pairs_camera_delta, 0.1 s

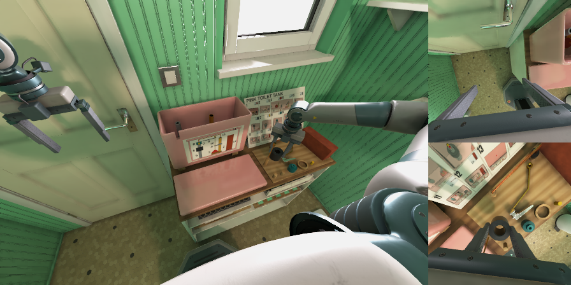R 333 52 755, -1 67 74, 85 39 -35, 56. L -417 -1 450, 0 67 74, 94 -25 23, 128. Base. Head -20 48. Camera 1470, 0 -67 -75

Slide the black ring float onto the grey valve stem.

R: position x=+0 y=-2 z=-2 rotation rx=-0.1 ry=+0.0 rz=+0.0 grip=-10 | L: position x=+0 y=+0 z=+0 | base forward=+0 left=+0 turn_left=+0.0
